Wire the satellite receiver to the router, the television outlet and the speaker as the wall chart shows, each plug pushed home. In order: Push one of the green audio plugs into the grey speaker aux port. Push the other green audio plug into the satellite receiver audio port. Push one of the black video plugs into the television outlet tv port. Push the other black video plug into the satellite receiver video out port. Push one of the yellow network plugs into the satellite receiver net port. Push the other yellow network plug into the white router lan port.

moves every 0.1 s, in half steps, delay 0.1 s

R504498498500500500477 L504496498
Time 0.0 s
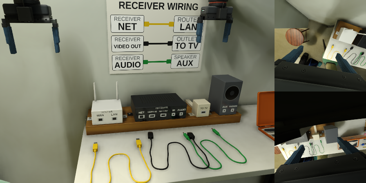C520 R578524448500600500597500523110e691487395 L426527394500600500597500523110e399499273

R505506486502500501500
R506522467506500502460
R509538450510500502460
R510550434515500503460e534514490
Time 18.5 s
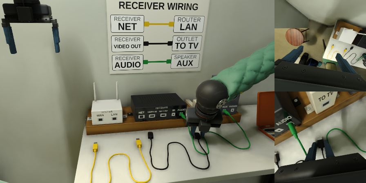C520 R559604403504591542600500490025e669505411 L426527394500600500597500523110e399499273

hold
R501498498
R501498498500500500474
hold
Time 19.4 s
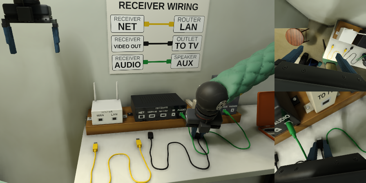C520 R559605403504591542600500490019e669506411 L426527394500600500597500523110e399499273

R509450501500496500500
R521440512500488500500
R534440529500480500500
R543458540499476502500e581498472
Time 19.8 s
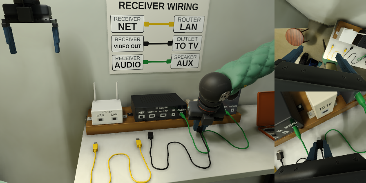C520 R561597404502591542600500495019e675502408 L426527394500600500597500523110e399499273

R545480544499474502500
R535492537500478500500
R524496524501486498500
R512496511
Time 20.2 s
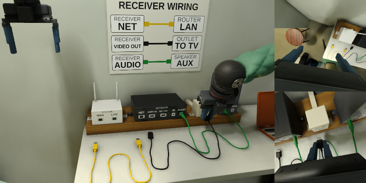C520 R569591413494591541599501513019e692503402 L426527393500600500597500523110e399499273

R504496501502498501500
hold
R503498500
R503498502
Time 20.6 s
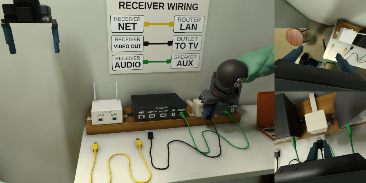C520 R571591415493591542599500516019e695503401 L426527393500600500597500523110e399499273

R506498509
R507498515
R504498515
R501496516
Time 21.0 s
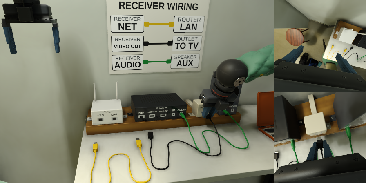C520 R572591417493591542599500516019e696504401 L426527394500600500597500523110e399499273

R500496514
R500498514
R500498517e489500505
R499498519
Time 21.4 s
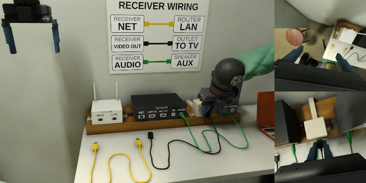C520 R571591420493591541599500516019e696505401 L426527393500600500597500523110e399499273

R500498517
R500498510
hold
hold
R502498504
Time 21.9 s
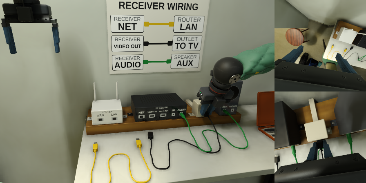C520 R571591421493591540599500517019e696504401 L426527393500600500597500523110e399499273

R502498497
hold
hold
hold
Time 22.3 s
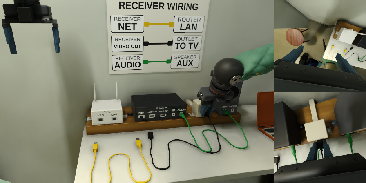C520 R571591421493591542599500516019e696504401 L426527394500600500597500523110e399499273

R502498497500500500516
hold
hold
hold
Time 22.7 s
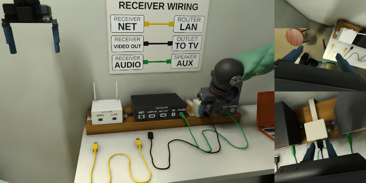C520 R571591421493591542599500516035e696504401 L426527394500600500597500523110e399499273

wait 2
R500476486
R495456472500502500500
R464464465500504500500
R431484466500508500500e409476529
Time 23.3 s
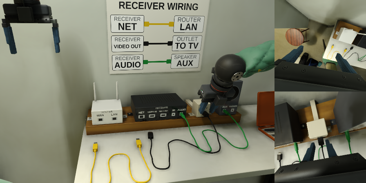C520 R570586418493591542599500516035e695501400 L426527394500600500597500523110e399499273

R414494469498510499500e387478533
R411498469500508500500e386486530
R410498468500508500500e386492527
R411498469499510502503e385492521
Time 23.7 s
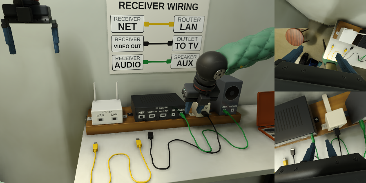C520 R552585411496591542600500510035e673496406 L425528394500600500597500523110e399499273

R410498468499510502500e382496517
R408498467502508501500
R413498471502508501500
R419498472500508500500
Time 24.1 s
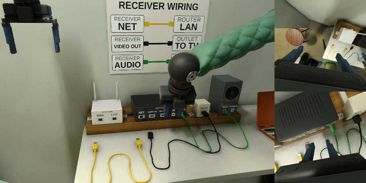C520 R532585404499591542600500502038e648493409 L426527394500600500597500523110e399499273

R437498478500506500500
R457498484502504501500
R479498492
R495496497499500502500
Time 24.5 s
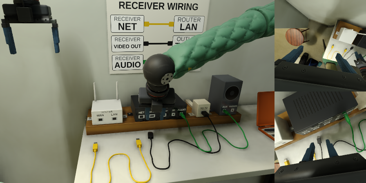C520 R517585400502591542600500497038e631493409 L426527394500600500597500523110e399499273

R503496500
hold
R503502500
R500522503500498500500e487514505
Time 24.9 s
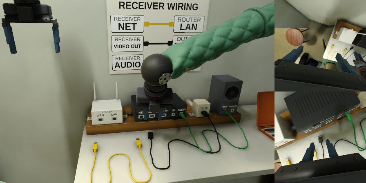C520 R516585400501591542600500497038e631494409 L426527394500600500597500523110e399499273

R498544506500496500497
R499558509502496501500
R499562512
R500556510500498500500
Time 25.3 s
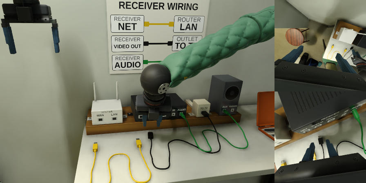C520 R515594401500591542600500499035e629498410 L426527393500600500597500523110e399499273

R501542506
R502526501
R503512500
R503502500
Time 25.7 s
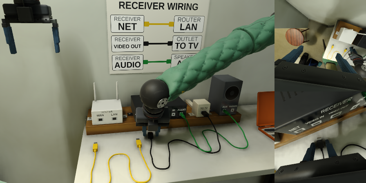C520 R515605403500591542600500500035e627504413 L426527394500600500597500523110e399499273

hold
R501498498500500500465
hold
hold
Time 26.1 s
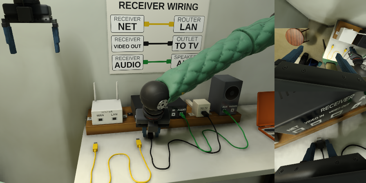C520 R515605403500591542600500500027e626505413 L426527394500600500597500523110e399499273

hold
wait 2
R509468494502498501500
R517442493502496501500
R538434505500488500500e555470492
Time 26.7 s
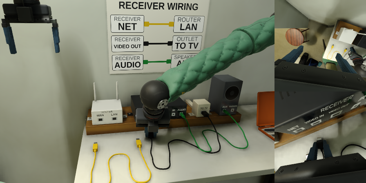C520 R516603403500591542600500501019e628503412 L426527394500600500597500523110e399499273

R559442520498480499500e582478494
R559462527500480500500e582494499
R544486524500484500500e558506501
R522496513
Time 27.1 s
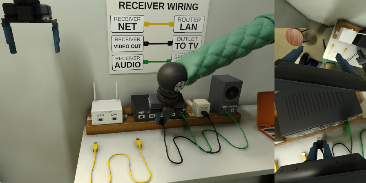C520 R526591406494591542599500513019e644497411 L426527393500600500597500523110e399499273

R506496502500498500500
hold
hold
hold
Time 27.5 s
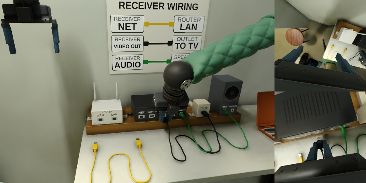C520 R528591408493591542599500516019e648497410 L426527394500600500597500523110e399499273

hold
R503498500
R503498500
hold
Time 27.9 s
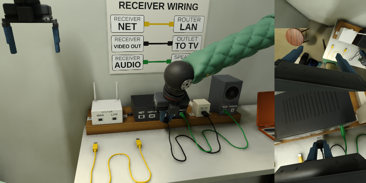C520 R529591408493591542599500516019e649497410 L426527394500600500597500523110e399499273

hold
hold
R506498509
R507498517
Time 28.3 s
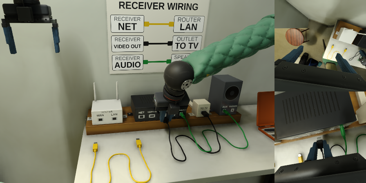C520 R529591408493591542599500516019e649497410 L426527394500600500597500523110e399499273

R506496516
R501496516
R500498514
R500498514
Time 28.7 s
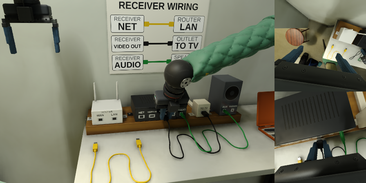C520 R529591412493591541599500516019e650498411 L426527394500600500597500523110e399499273

R499496519
R499496522
hold
hold
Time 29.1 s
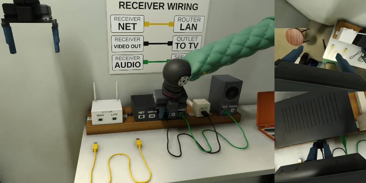C520 R529591414493591540599500517019e651499411 L426527393500600500597500523110e399499273

R502498504504502501500
R504498498
hold
R504496498
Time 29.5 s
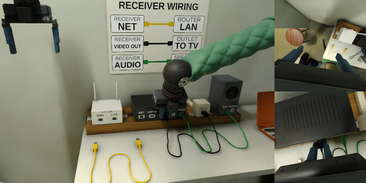C520 R529591414493591542599500516019e651499411 L426527394500600500597500523110e399499273

hold
hold
R504496498500502500516
hold
hold
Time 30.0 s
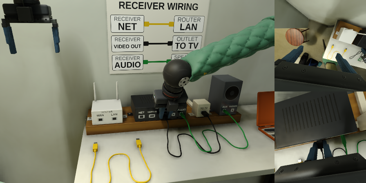C520 R529591414493591541599500516019e651499411 L426527394500600500597500523110e399499273

hold
hold
hold
hold
R501498498
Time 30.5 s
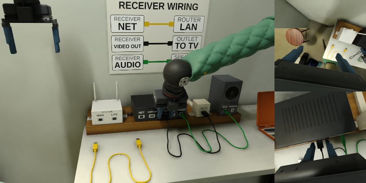C520 R529591414493591542599500516035e651499411 L426527394500600500597500523110e399499273

R500498497
hold
hold
hold
R503478485
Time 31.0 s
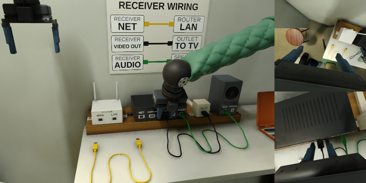C520 R529591414493591542599500515035e650499411 L426527394500600500597500523110e399499273

R501460471
R478464458500498500500e466478493
R452476447500496500503
R438490442500496500500
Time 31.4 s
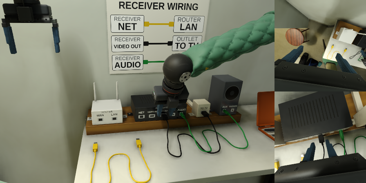C520 R527586409493591541599500516035e648495409 L426527393500600500597500523110e399499273

R434498441
R434498444500496500500
R442498447
R454498458e436502494
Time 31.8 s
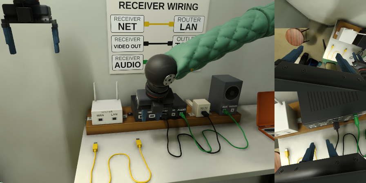C520 R512585396492591541598500519038e631493408 L426527394500600500597500523110e399499273

R471498472502498501500
R486498485
hold
hold
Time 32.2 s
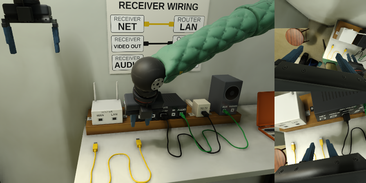C520 R504585389492590542598500520038e621492407 L426527393500600500597500523110e399499273

hold
R501522498
R500546497499500502496
R500562500
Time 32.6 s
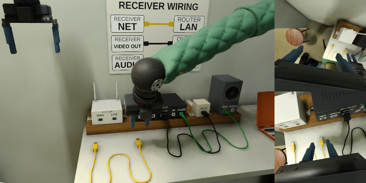C520 R504587390492590542598500520038e620493407 L426527393500600500597500523110e399499273

R500562503500502500496
R502554501
R501542498
R502526497
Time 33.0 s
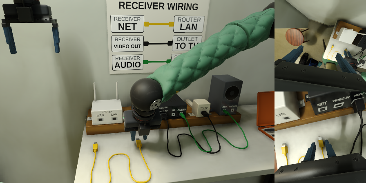C520 R504601390492591541598500519031e617501410 L426527394500600500597500523110e399499273

R502510497
R501502498e492506501
hold
hold
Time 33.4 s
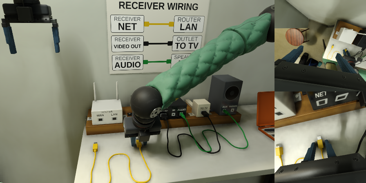C520 R504605390492591541598500519031e615503411 L426527394500600500597500523110e399499273

R503498500500500500469
hold
hold
hold
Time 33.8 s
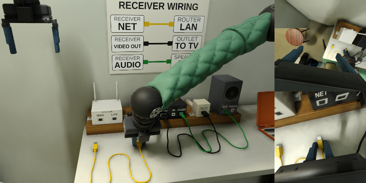C520 R504605390492591541598500519015e615503411 L426527394500600500597500523110e399499273

hold
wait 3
R503470500
R505444506
R511436530500502500500
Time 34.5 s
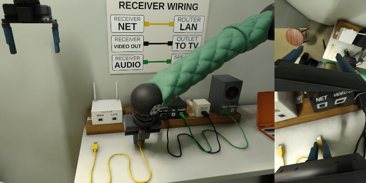C520 R504601390492591541598500519015e616502410 L426527394500600500597500523110e399499273

R514442554500504500500
R513462558500504500500
R511482547
R507494525500502500500
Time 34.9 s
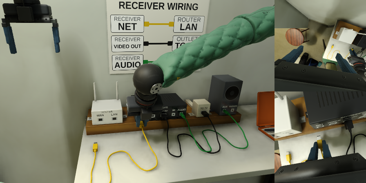C520 R506592401493591541599500517015e624498410 L426527394500600500597500523110e399499273

hold
hold
hold
hold
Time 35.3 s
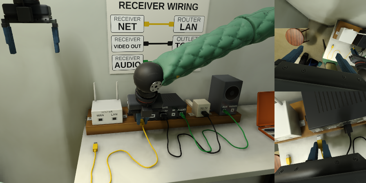C520 R507591403493591541599500516015e626498410 L426527393500600500597500523110e399499273

hold
R508498510
R512498518e505506503
R509496519
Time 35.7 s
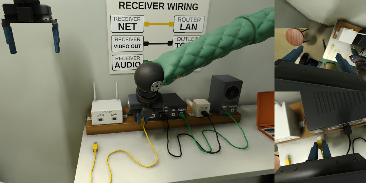C520 R507592405493591541599500516015e626498410 L426527394500600500597500523110e399499273

R503496517
R498498516
R497498518
R498496520
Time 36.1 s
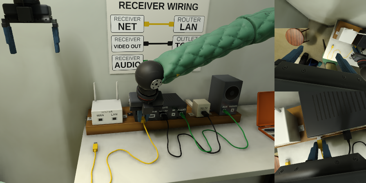C520 R508592408493591541599500517015e628498411 L426527393500600500597500523110e399499273

R498496523
hold
hold
R501498513
R500498514
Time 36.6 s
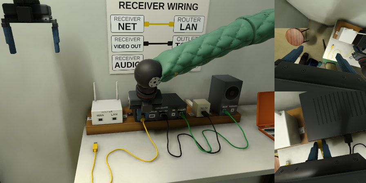C520 R507591410493592540599500517015e628500411 L426527393500600500597500523110e399499273

hold
hold
R501498506
R502498497
R503498495
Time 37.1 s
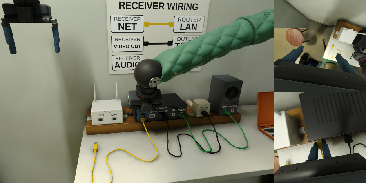C520 R507591410493591540599500517015e628500411 L426527393500600500597500523110e399499273

hold
hold
R502496497500502500520
hold
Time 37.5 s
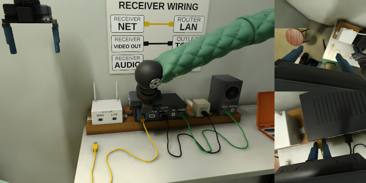C520 R507592410493591541599500517015e628499411 L426527394500600500597500523110e399499273

hold
hold
hold
hold
